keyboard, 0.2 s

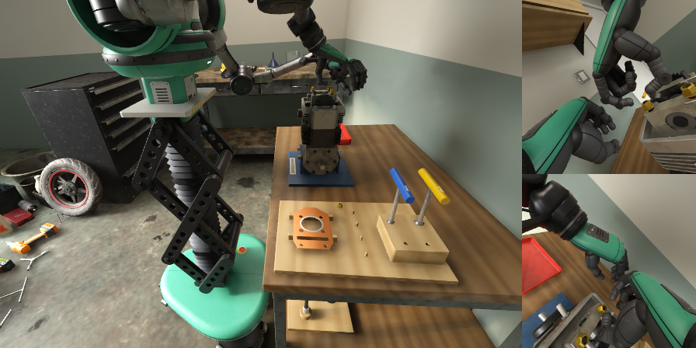R 223 182 851, 4 100 -1, 99 -4 15, 12, tips 17 28 106, 18 66 107, 7 43 75, -10 40 66, -21 40 59. L 302 201 880, 27 81 -52, -35 59 73, 16, tips 15 -31 124, 21 -62 125, 4 -62 125, -12 -62 122, -28 -65 109. Base. Camera 1242, -3 51 86, 100 6 0

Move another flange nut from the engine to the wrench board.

R> f4 w1 x1
